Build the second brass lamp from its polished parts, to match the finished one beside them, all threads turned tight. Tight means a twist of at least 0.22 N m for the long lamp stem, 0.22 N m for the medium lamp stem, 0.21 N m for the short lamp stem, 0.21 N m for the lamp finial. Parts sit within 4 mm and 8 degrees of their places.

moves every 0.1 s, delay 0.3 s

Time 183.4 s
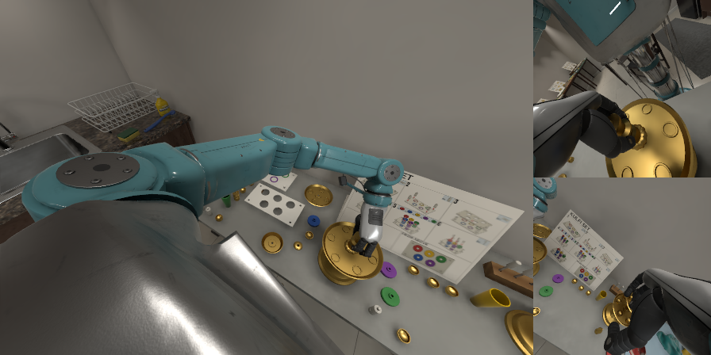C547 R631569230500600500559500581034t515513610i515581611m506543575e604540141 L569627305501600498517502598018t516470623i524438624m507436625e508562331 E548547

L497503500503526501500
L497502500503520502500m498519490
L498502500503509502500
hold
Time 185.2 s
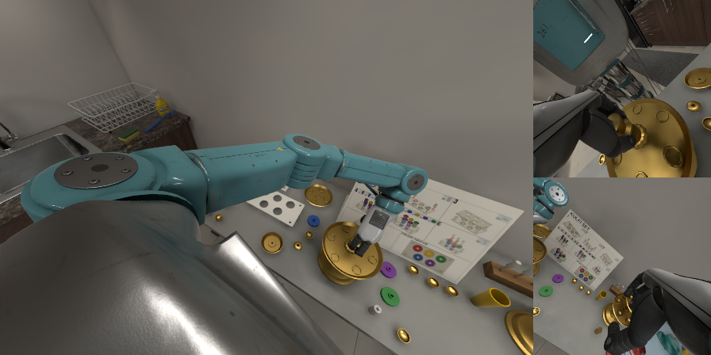C547 R631569230500600500559500581034t515513610i515581611m506543575e604540141 L569627305500600498558501582019t518471624i523437624m504438624e519561320 E548547

Lt500501500i500497500m500497500
Lt499505500i500493501m500493501
Lt498513500i500485501m500486501
Lt498514500i500485500m501487500
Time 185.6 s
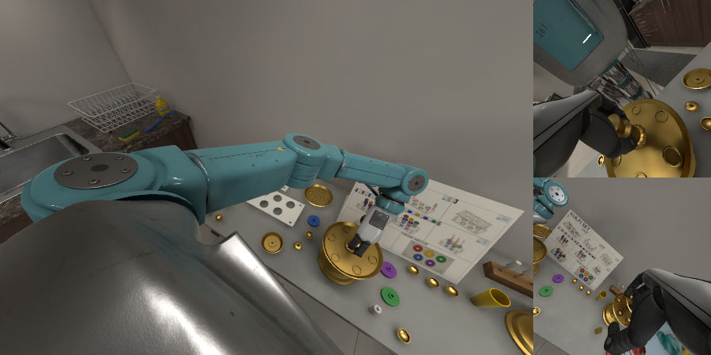C547 R631569230500600500559500581034t515513610i515581611m506543575e604540141 L568628305500600499559500581023t518473624i523435624m505435624e519561320 E548547

Lt498508500i501492500m501492500
Li501499500
hold
L500499500
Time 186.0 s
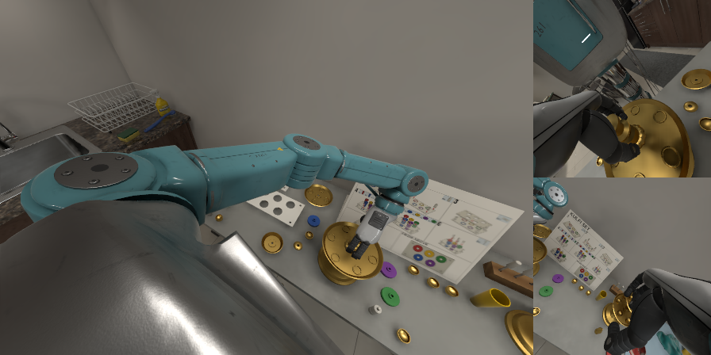C547 R631569230500600500559500581034t515513610i515581611m506543575e604540141 L568628305500600500559500581051t515486624i524420625m506421625e519561320 E548547

L500494500
L500486500
L500475500
L500466500e496481512
L500461501
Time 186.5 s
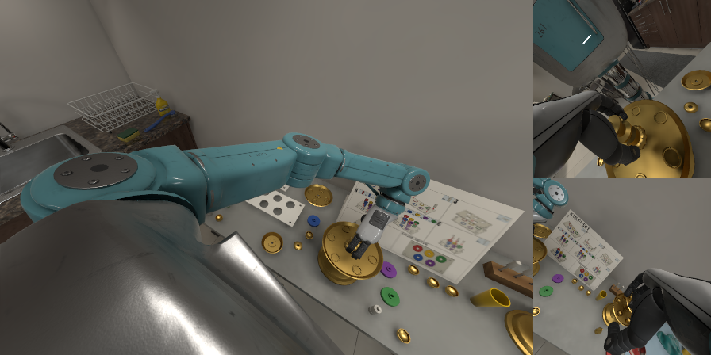C547 R631569230500600500559500581034t515513610i515581611m506543575e604540141 L568624305500600500559500581050t515486624i524421625m506420625e519560322 E548547

L500461501500498500500
L499469504500491500500
L497477508499482500500
L496485512499475500500
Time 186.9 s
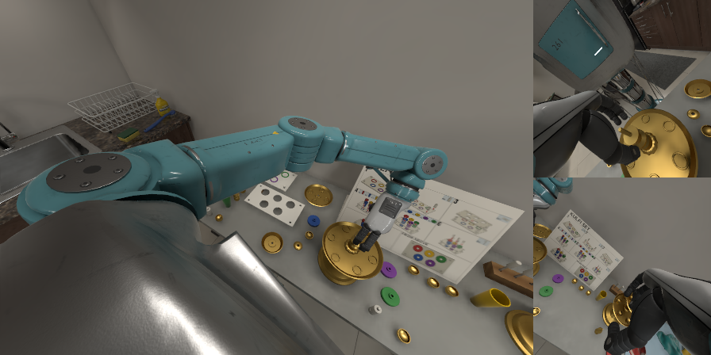C547 R631569230500600500559500581034t515513610i515581611m506543575e604540141 L568609305500600501558499581050t515486624i524421625m506420625e517552327 E548547

L495489514500470500500e471494525
L495491515500468500500
L495492516499467500500
L495494516499466500500
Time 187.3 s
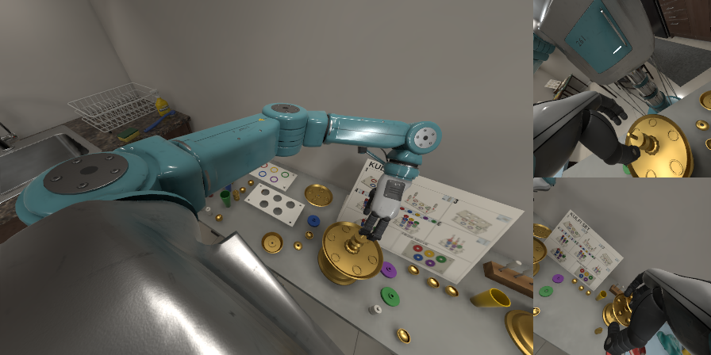C547 R631569230500600500559500581034t515513610i515581611m506543575e604540141 L567602309500600501527499596050t515486624i524421625m506420625e507549336 E548547

L494495516500466500500
L494496516500466500500
L495498516499466500500e465495513
L495500516499467500500e466493511
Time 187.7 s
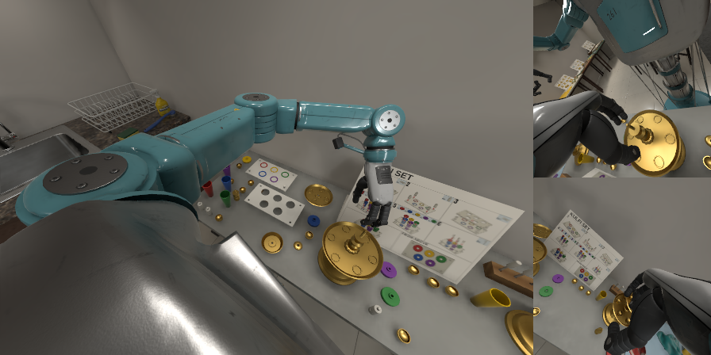C547 R631569230500600500559500581034t515513610i515581611m506543575e604540141 L564599316500600501477499597050t515486624i524421625m506420625e492548344 E548547

L495501516500467500500
L494504516500466500500
L494504516500466499500
L494505517500467499500
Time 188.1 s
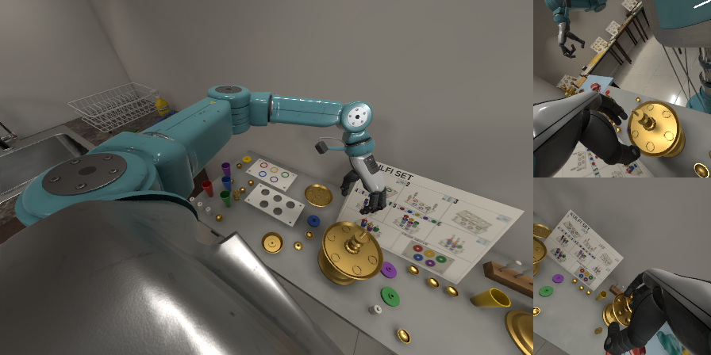C547 R631569229500600500559500581034t515513610i515581611m506543575e604540141 L562599324499600500428499570050t515486624i524421625m506420625e478546349 E548547

L494505517500467500500
L494506518499466500500
L494506519499466500500e486495501
L494505519500466500500
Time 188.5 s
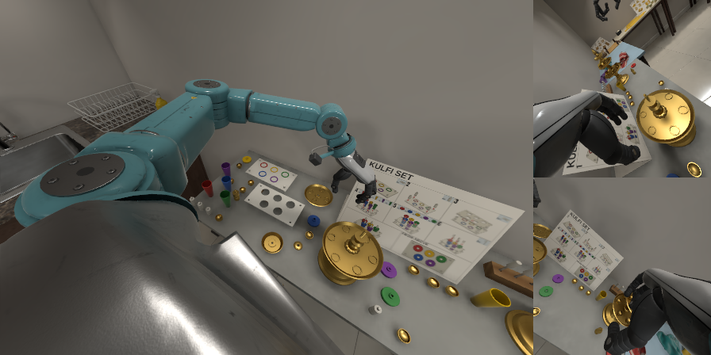C547 R631569230500600500559500581034t515513610i515581611m506543575e604540141 L560600331500600501405500533050t515486624i524421625m506420625e467544351 E548547

L494504520500466500500
L494505520500466500500
L494505520500465500500
L494505520500466500500
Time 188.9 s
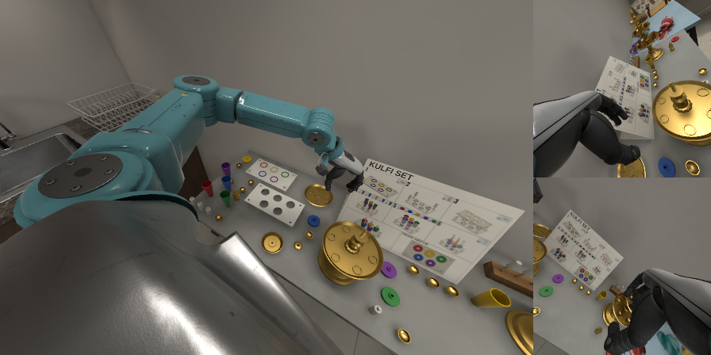C547 R631569230500600500559500581034t515513610i515581611m506543575e604540141 L556603340500600499403500477050t515486624i524421625m506420625e463544351 E548547

L493505520500466500500
L493505520501466500500
L494505521501466500500e514503499
L494505521500466500500e518503498
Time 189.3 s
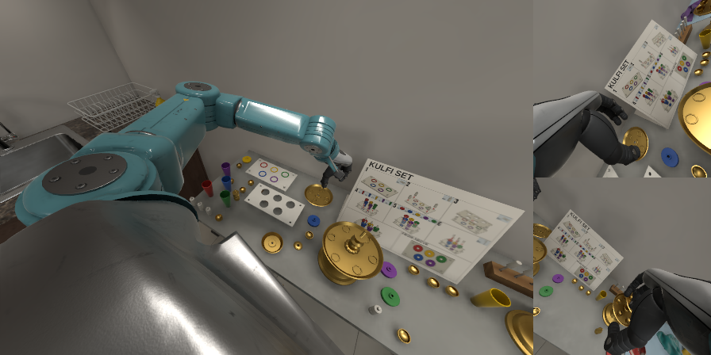C547 R631569230500600500559500581034t515513610i515581611m506543575e604540141 L554605348500600499422500437050t515486624i524421625m506420625e464547351 E548547

L493505520500467500500e517503498
L493505519500469501500
L495503517500472501500
L496502512500479500500
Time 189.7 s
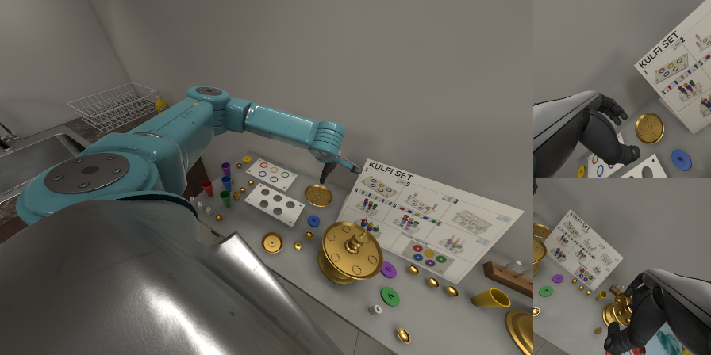C547 R631569230500600500559500581034t515513610i515581611m506543575e604540141 L551607357501600500463500407050t515486624i524421625m506420625e470549350 E548547

L497502508501487500500
hold
L500500501500498500500
L500500500
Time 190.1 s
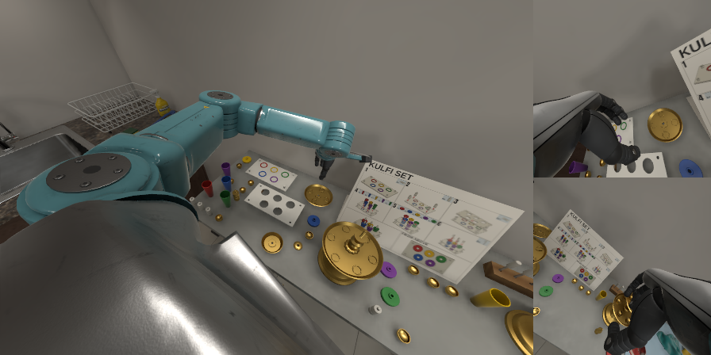C547 R631569230500600500559500581034t515513610i515581611m506543575e604540141 L549608362500600500495500400050t515486624i524421625m506420625e475550349 E548547

hold
B500500501
B499505510
B497513527
B495520544
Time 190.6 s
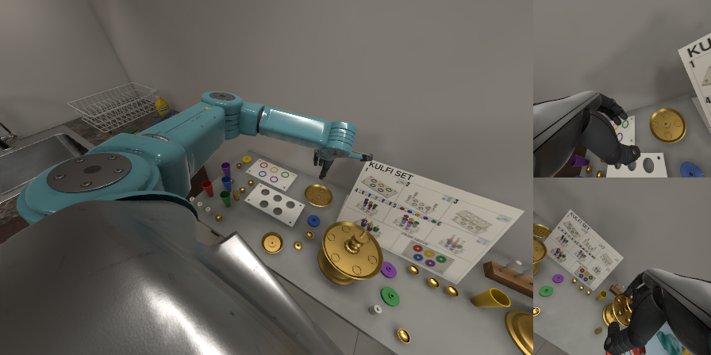C547 R631569230500600500559500581034t515513610i515581611m506543575e604540141 L549608363500600500496500400050t515486624i524421625m506420625e476551349 E548547

B494526555
B493528558
B494526554
B495520544
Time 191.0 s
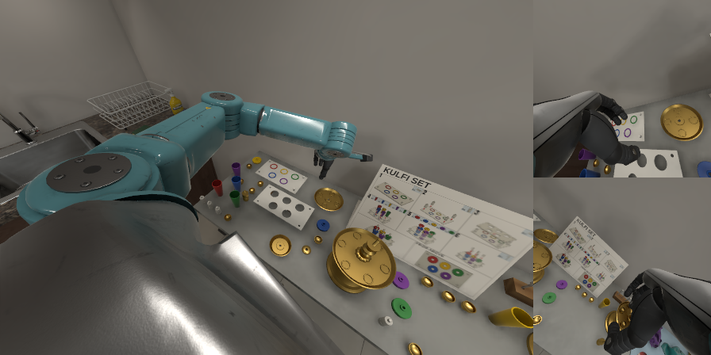C547 R631569230500600500559500581034t515513610i515581611m506543575e604540141 L549608363500600500496500400050t515486624i524421625m506420625e476551349 E548547

B497512528
hold
hold
hold
